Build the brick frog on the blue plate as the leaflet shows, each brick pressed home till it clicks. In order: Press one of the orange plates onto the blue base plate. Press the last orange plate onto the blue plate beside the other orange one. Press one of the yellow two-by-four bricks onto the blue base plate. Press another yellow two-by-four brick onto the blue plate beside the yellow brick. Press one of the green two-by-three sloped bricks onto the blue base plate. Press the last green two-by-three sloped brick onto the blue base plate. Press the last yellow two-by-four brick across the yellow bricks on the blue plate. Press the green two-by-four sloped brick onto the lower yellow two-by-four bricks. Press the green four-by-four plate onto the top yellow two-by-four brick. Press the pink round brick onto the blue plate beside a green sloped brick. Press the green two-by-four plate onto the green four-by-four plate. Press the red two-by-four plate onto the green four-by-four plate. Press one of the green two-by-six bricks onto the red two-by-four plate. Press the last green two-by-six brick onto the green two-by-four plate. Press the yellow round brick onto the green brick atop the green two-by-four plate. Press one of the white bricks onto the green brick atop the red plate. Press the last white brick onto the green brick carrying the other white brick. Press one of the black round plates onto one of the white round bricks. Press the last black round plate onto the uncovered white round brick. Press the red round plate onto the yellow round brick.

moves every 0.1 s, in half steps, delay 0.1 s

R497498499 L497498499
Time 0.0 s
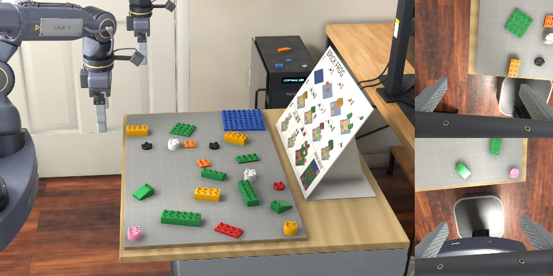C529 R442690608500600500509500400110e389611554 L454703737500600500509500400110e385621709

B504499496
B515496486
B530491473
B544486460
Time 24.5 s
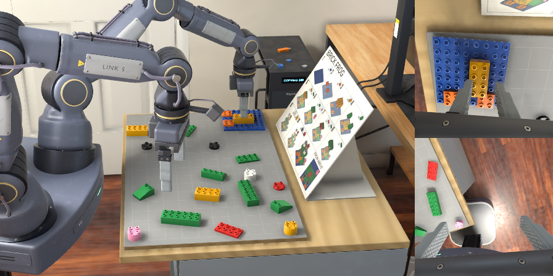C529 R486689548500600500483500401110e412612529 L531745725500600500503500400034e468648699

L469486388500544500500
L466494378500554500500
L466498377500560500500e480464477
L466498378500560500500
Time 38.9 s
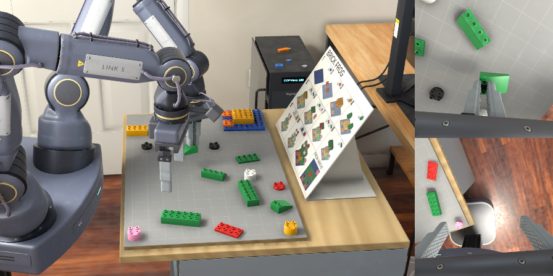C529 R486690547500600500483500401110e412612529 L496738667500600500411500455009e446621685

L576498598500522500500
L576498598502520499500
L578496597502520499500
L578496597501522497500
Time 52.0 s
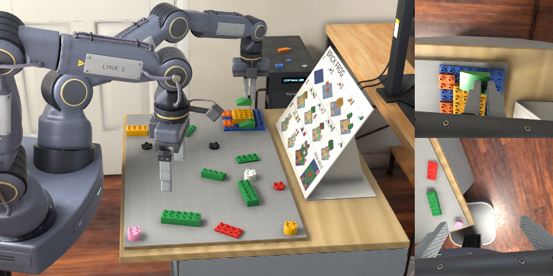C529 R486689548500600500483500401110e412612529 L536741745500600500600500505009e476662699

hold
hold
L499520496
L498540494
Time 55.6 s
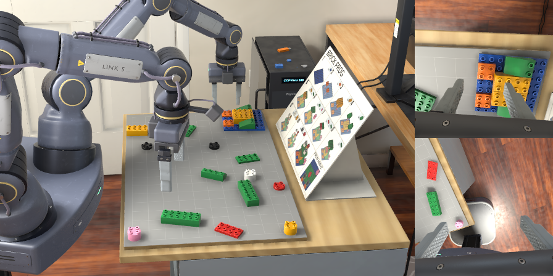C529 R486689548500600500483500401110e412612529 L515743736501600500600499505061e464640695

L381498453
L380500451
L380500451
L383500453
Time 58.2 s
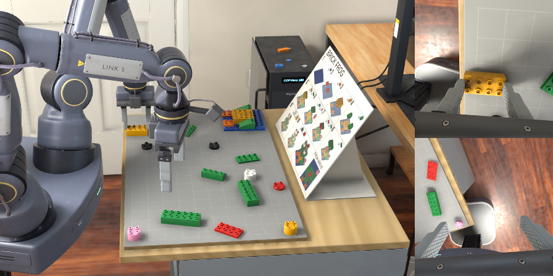C529 R486690548500600500483500401110e412612529 L450750710500600500600500507057e433618689

L497496499500500500490
L497476499
L505454503500504500500
L535442510500518500500
L571448520500534500500
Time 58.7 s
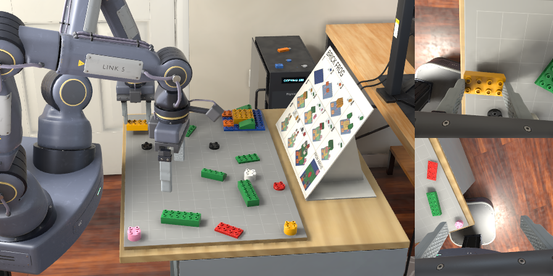C529 R486689548500600500483500401110e412612529 L451744710500600500600500504057e429616686

L601466527500552500500
L617484533500564500500
L626496534500570500500
L626496534499570498500e566540530
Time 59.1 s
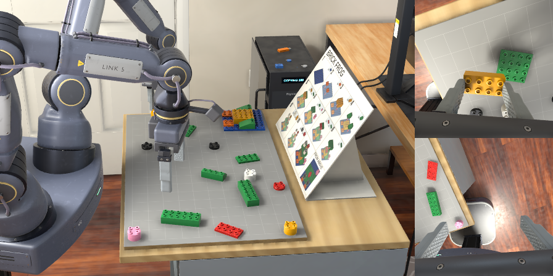C529 R486690548500600500483500401110e412612529 L473738716499600500594501466057e433617686

L626496534499572498500
L621494533499570498500
L623494533499570498500
L621496533501570497500
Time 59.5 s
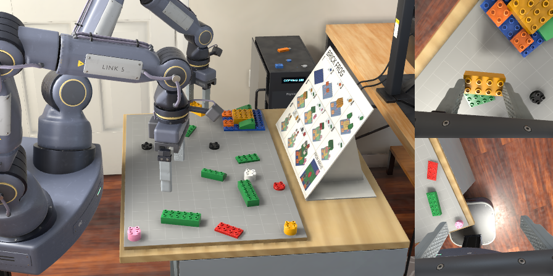C529 R486689548500600500483500401110e412612529 L499738724499600499565500424057e447626692

L617498533501572497500
L604500531502568499500
L580510523502558499500
L552518513501544497500
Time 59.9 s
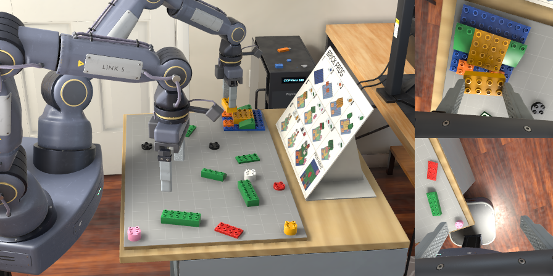C529 R486689548500600500483500401110e412612529 L522738730499600500521500402057e461639698

L523516507501526497500
L505508503
hold
hold
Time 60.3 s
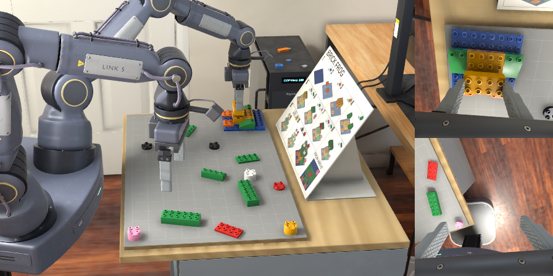C529 R486689548500600500483500401110e412612529 L527741732500600500505500400057e465646700

hold
L497502499
L497506499500498500500
L497508499
L497506499
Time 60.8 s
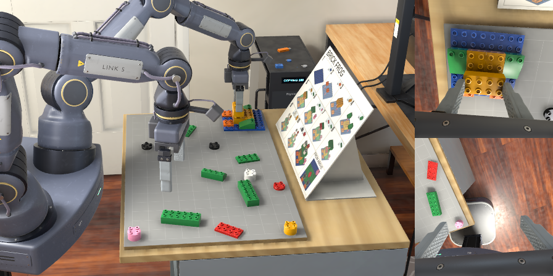C529 R486689548500600500483500401110e412612529 L527743732500600500506500400057e466646700

L497510499
L497516499
L497522499
L497526499
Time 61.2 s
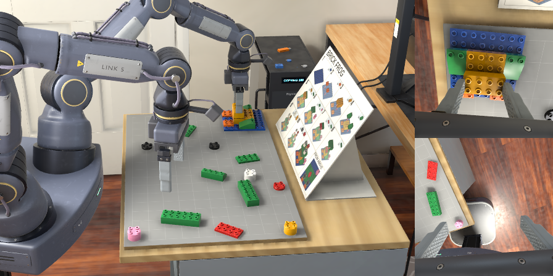C529 R486689547500600500483500401110e412612529 L527743732500600500506500400057e466647700

L497526499
hold
hold
L497510499500500500510
L497500499500500500509
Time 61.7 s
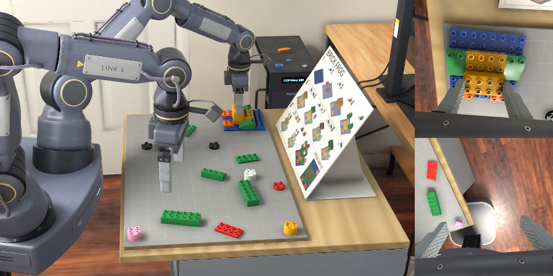C529 R486690547500600500483500401110e412612529 L527744732500600500506500400057e466648700

L497498499
hold
hold
L497496497
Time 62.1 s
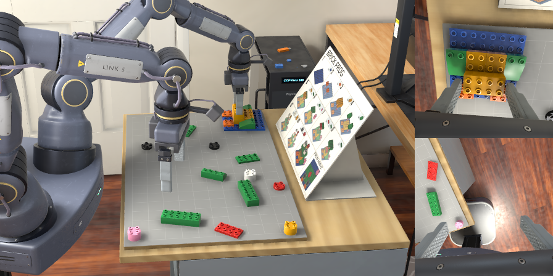C529 R486689548500600500483500401110e412612529 L527744732500600500506500400066e466647700

L495478489
L492462473500498500495
L485462440500488500500
L477476405500476500500
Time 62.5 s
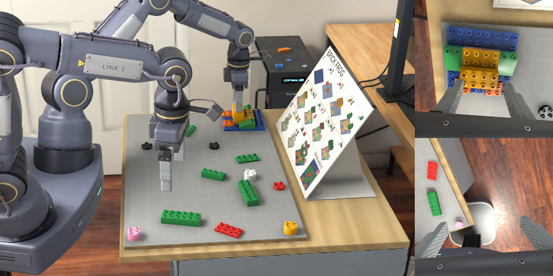C529 R486689548500600500483500401110e412612529 L526740728500600500507500400061e465644699

L471488381500462500500
L469496373500452500500
L469502373498450501500
L469504373498450501500
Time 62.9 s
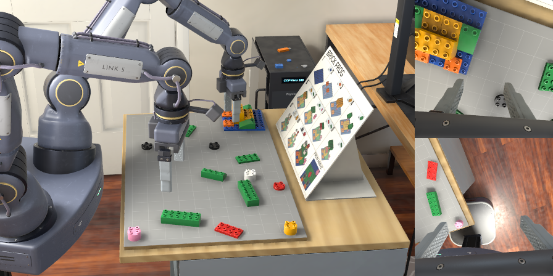C529 R486689548500600500483500401110e412612529 L521738704500600500535500406061e461633689

L469506373500448500500
L469508373500448500500
L468510370500448500500
L467512374498448501500e504484444
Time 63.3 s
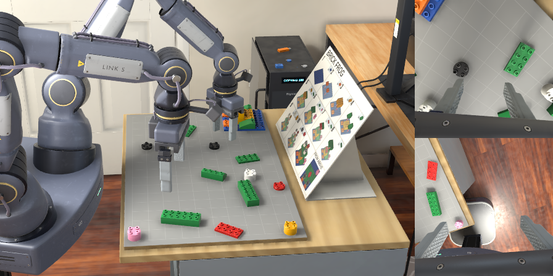C529 R486689547500600500483500401110e412612529 L515740678500600500566500425061e459626677

L468512378498448501500e507488443
L472514391500448500500e511494440
L479520421500458500500
L486526450500468500500
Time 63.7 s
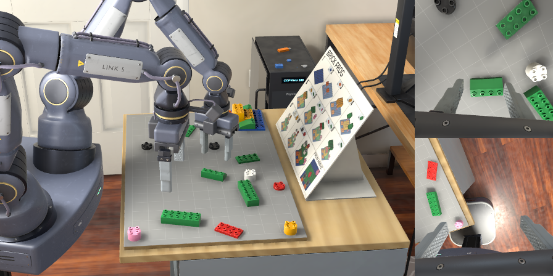C529 R486690547500600500483500401110e412612529 L509743654500600501589500454061e460623665

L493520477498482501500
L497512490
L498504501
hold
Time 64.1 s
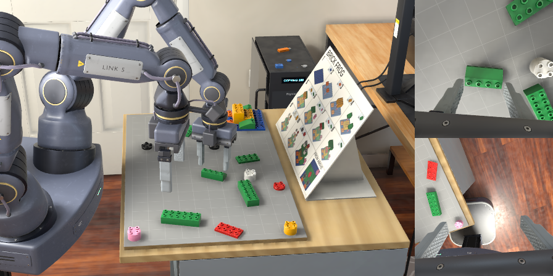C529 R486690547500600500483500401110e412612529 L508747649500600500593500464061e463624659

hold
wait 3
L499500503
hold
hold
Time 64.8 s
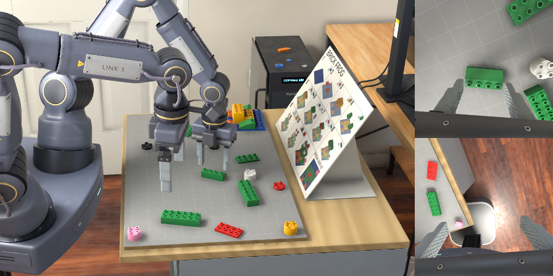C529 R486690547500600500483500401110e412612529 L508747649500600500593500463061e463624660

hold
L499508498
L499516498502500499500
L497518499
L497514499499500498460
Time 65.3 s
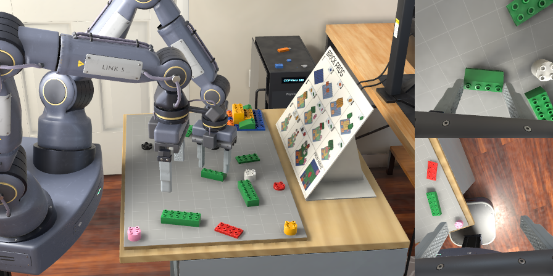C529 R486690547500600500483500401110e412612529 L508749649500600500593500463061e465625659

L498506501499500498460
L498502501500500500460
hold
L498500501500500500460
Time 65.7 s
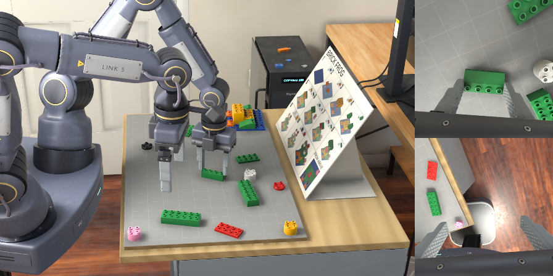C529 R486689547500600500483500401110e412612529 L508750649500600500593500464057e466626658

L498500501500500500490
L498496501500500500490
L498476501500500500490
L499454504500502500500
L509440531500510500500
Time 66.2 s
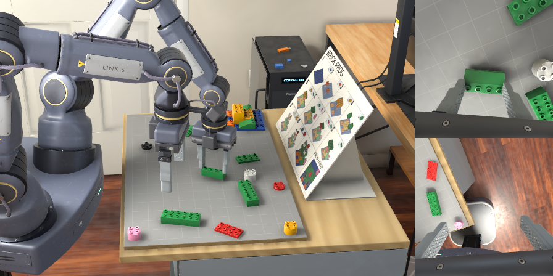C529 R486690547500600500483500401110e412612529 L508748649500600500593500463056e465625659

L520442563500522500500
L528456592500532500500
L534472609500540500500
L536484617500544500500
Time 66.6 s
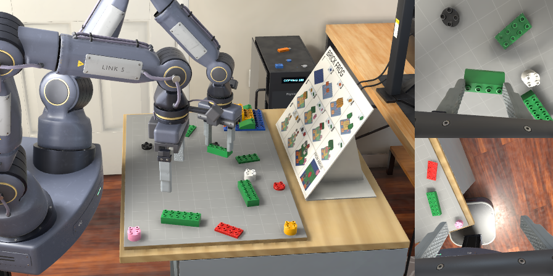C529 R486690547500600500483500401110e412612529 L512737663500600500585500448056e458622667

L536486617500544500500
L536486617500544500500
L536486617501544497500
L537486618501546497500
